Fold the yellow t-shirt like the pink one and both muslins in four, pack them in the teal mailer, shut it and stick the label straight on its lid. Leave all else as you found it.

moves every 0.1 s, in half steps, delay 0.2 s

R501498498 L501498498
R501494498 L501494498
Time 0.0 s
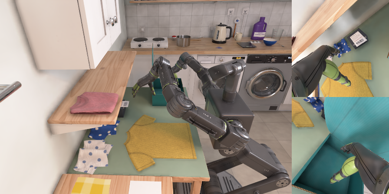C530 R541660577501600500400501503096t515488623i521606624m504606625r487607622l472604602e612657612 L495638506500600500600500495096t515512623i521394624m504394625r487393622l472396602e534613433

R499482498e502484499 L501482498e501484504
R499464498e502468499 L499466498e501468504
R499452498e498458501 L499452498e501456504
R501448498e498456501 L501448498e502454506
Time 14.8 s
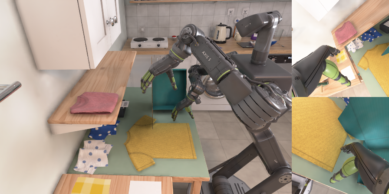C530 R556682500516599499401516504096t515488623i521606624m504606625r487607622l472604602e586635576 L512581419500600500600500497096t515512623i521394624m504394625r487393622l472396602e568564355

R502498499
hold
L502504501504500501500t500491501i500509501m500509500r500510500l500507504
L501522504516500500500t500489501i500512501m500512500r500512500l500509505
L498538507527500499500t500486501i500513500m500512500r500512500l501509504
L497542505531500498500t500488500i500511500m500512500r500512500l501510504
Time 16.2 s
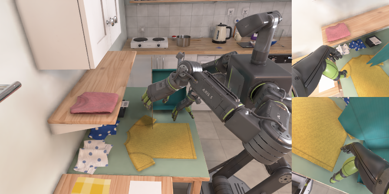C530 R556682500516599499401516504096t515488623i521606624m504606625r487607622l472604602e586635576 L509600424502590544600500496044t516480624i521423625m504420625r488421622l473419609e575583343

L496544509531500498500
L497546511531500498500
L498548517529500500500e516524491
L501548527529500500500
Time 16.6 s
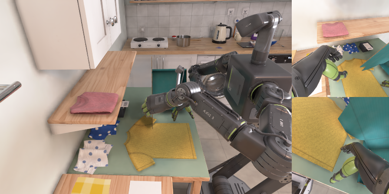C530 R556682500516599499401516504096t515488623i521606624m504606625r487607622l472604602e586635576 L508610427503578563600500496046t515484625i521423625m504422625r488422622l473420609e580591338

L499548534531498498500
L500550537531498498500
L500550537529500500500
L500550537529500500500
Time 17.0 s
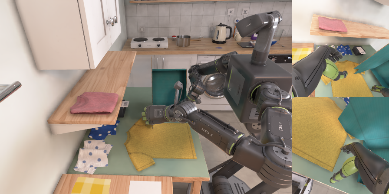C530 R556682500516599499401516504096t515488623i521606624m504606625r487607622l472604602e586635576 L507620432503561579600500496047t515484625i521423625m504422625r488422622l473420609e582597337

L498550538531500498500
L500552537531500498500
L500552537529498500500
L500550537529498500500
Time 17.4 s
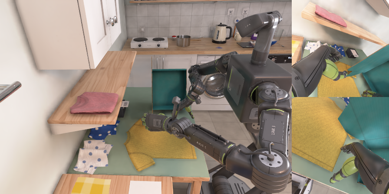C530 R556682500516599499401516504096t515488623i521606624m504606625r487607622l472604602e586635576 L506631441504542591600500496047t515484625i521423625m504422625r488422622l473420609e579605340

L498550538531500498500e472536528
L498550538531500498500e464526535
L499542534525500500500
L501524518513500501500
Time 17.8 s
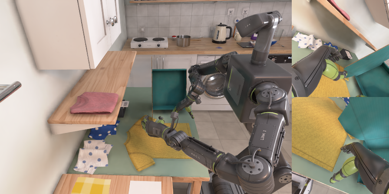C530 R556682500516599499401516504096t515488623i521606624m504606625r487607622l472604602e586635576 L506641449504520598600500496047t515484625i521423625m504422625r488422622l473420609e575616345

hold
hold
hold
hold
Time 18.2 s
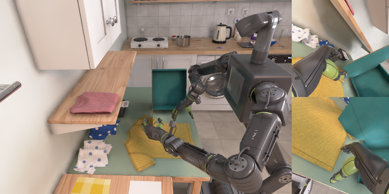C530 R556682500516599499401516504096t515488623i521606624m504606625r487607622l472604602e586635576 L505647454504509600600500496047t515484625i521423625m504422625r488422622l473420609e571620349

hold
L501496502
hold
hold
hold
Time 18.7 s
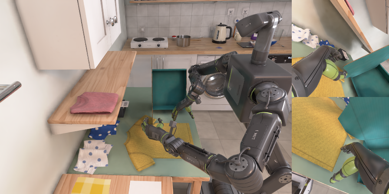C530 R556682500516599499401516504096t515488623i521606624m504606625r487607622l472604602e586635576 L505647454504509600600500496047t515484625i521423625m504422625r488422622l473420609e571620349

L503500518t500491500i500509500m500510500r500510500l500510500
L504502536t500489500i500512500m500512500r500512500l500512500
L504504545501500498500t500489500i500511500m500511500r500507500l500510500
L503502543t500491498i500504499m500502499r500505500
